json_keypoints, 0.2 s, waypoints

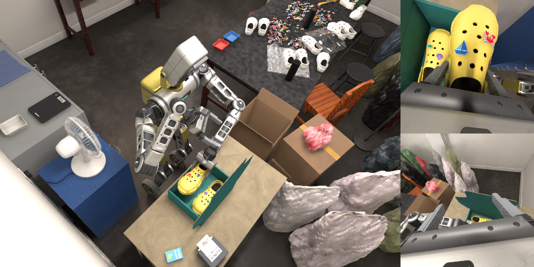R 412 -163 619, 74 34 -58, 42 -91 0, 110. L 370 -164 170, -3 -51 -86, -100 6 0, 83. Base. Camera 673 -772 1576, -27 49 -83, 80 60 9
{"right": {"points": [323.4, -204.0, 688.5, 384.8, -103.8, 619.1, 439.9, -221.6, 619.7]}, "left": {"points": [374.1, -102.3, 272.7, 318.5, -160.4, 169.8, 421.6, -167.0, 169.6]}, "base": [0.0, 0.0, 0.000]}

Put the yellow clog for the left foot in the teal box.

{"left": {"points": [373.8, -101.5, 267.3, 322.1, -160.1, 164.4, 417.4, -166.0, 164.2]}}
